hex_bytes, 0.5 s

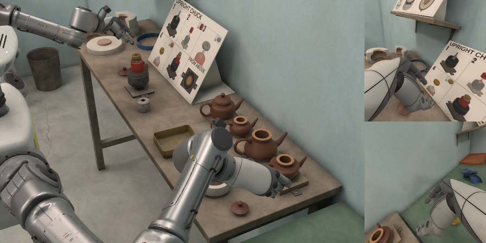R 196 734 836, 45 67 59, 80 -1 -59, 37, tips 13 14 134, 16 87 136, 7 47 80, -11 43 71. L -217 735 1671, 71 70 6, 6 2 -100, 22, tips 14 -24 134, 17 -78 136, 7 -47 80, -11 -43 71. Base. Camera 1766, -1 56 83, 100 3 0

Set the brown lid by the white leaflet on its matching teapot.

8027FD801800800800A3A800800800800800800800800800800800800479490AC49A480E670C9B800800800800800800800800800800800800800800800
